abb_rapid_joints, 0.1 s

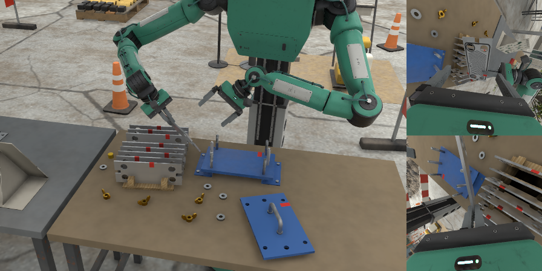R joints 25 60 -41 110 93 -86 -13, 421 -292 1082, -29 45 -85, 66 -54 -52, 5. L joints 53 23 -82 121 38 -60 116, 427 -118 1153, 25 -66 -71, 25 -66 71, 110. Torso joints 908. Base. Camera 1679 280 1879, -80 -28 -53, -34 94 1
T_ROB_R: MoveAbsJ [24.9,60.4,-41.3,109.7,92.7,-85.9,-13.2], vmax, fine, tool0;
T_ROB_R: g_MoveTo 4.6;
T_ROB_L: MoveAbsJ [52.8,22.9,-81.7,121.3,38.0,-59.7,116.3], vmax, fine, tool0;
T_ROB_L: g_MoveTo 110.0;
Set_torso [908.1];
Set_base [0.0,0.0,0.0];

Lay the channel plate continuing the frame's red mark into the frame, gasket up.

T_ROB_R: MoveAbsJ [22.8,57.7,-39.2,108.1,98.8,-80.9,1.9], vmax, fine, tool0;
T_ROB_R: g_MoveTo 0.5;
T_ROB_L: MoveAbsJ [51.4,20.3,-82.5,117.1,36.5,-58.0,115.3], vmax, fine, tool0;
Set_base [-0.1,-0.2,0.0];
